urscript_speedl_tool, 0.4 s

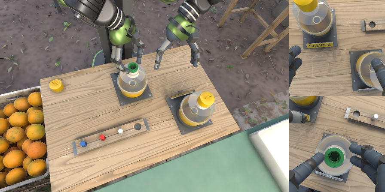R -10 447 337, 25 91 -33, -75 -4 -66, 43, tips 0 -31 145, 12 29 147, -12 30 146. L 142 431 338, 7 91 -40, -98 0 -18, 120, tips 0 69 146, 12 -68 147, -12 -68 147. Camera 635, 7 90 43, 100 -7 0

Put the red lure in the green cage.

speedl(in_tool([0.061, 0.180, 0.069, -0.07, 0.01, 0.12]), a=5) # right
rq_move(167) # right
set_thumb([0.000, 0.000, 0.000]) # right
set_index([0.000, 0.000, 0.000]) # right
set_middle([0.000, 0.000, 0.000]) # right
speedl(in_tool([0.000, 0.000, 0.000, 0.00, 0.00, 0.00]), a=5) # left
rq_move(11) # left
set_thumb([0.000, 0.000, 0.000]) # left
set_index([0.000, 0.000, 0.000]) # left
set_middle([0.000, 0.000, 0.000]) # left
